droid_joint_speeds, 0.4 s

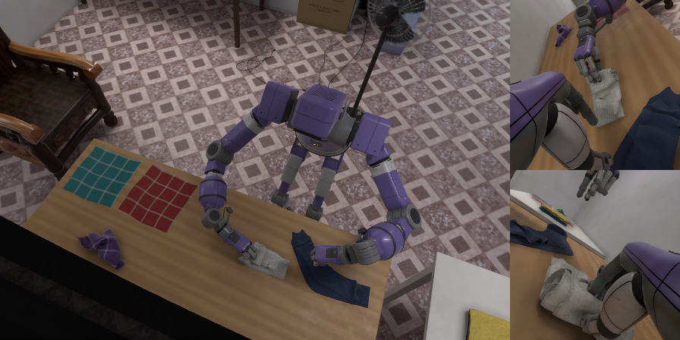R joints 72 35 -49 75 118 -52 -76, 569 -60 828, 13 52 -85, 20 82 53, 16, tips 15 28 125, 24 58 126, 7 60 125, -10 41 66. L joints 81 48 -32 98 90 -89 -37, 511 194 962, 1 0 -100, -26 97 0, 24, tips 15 -19 124, 15 -74 125, 7 -43 74, -10 -40 66. Torso joints 387. Base. Camera 948 116 2184, -47 -21 -86, -43 90 1

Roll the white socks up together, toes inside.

[0.00, -0.01, 0.00, -0.01, 0.00, 0.00, -0.01, 1.00, 0.000, 0.012, 0.000, 0.001, -0.017, -0.002, 0.000, -0.017, -0.001, 0.000, 0.000, 0.000, 0.00, 0.00, 0.00, 0.00, 0.00, 0.00, 0.00, 0.75, 0.000, 0.000, 0.000, 0.000, 0.000, 0.000, 0.000, 0.000, 0.000, 0.000, 0.000, 0.000, 0.000, 0.000, 0.000, 0.000]
